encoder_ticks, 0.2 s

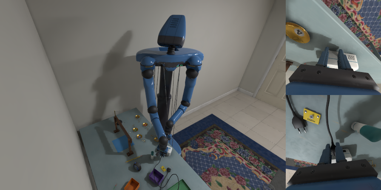R joints -14 26 55 3 -84 -139, 545 -84 57, -7 4 -100, -45 -89 0, 18. L joints -41 -4 85 -7 -55 16, 407 -44 27, 39 -21 -90, 47 88 0, 31. Torso joints 811. Base. Camera 1332 -253 1260, -83 -1 -55, 0 100 -1
1884,2339,2673,2083,1092,466,18,1577,2006,3010,1971,1417,2229,31,811,0,0,2048

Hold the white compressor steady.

1900,2309,2689,2082,1104,443,0,1577,2006,3010,1971,1417,2229,31,811,0,0,2048
